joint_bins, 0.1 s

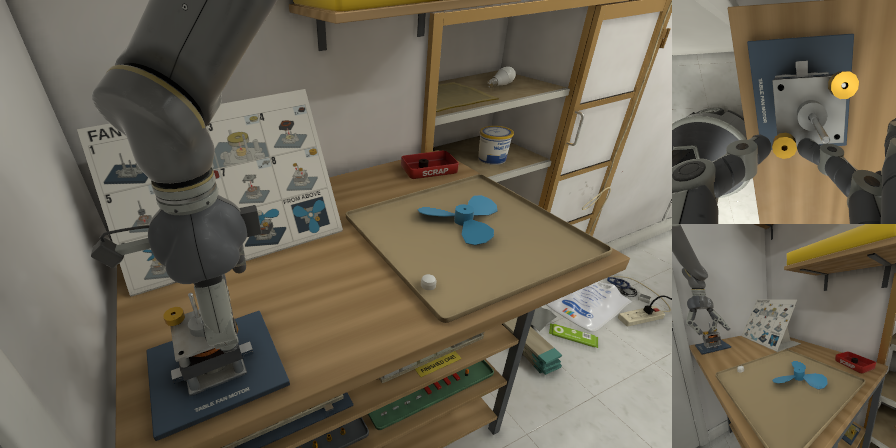R joints -40 60 9 79 -25 50 46, 513 461 113, 0 0 -100, 99 -11 0, 27, tips 0 -26 175, 30 109 170, 0 24 178, -30 108 170. Torso joints 904. Base. Camera 117 463 488, 78 -32 -55, -41 -91 -5

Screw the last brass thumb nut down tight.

129 128 129 128 127 128 123 46 128 128 128 128 132 125 128 128 128 128 131 125 128 128 128 128
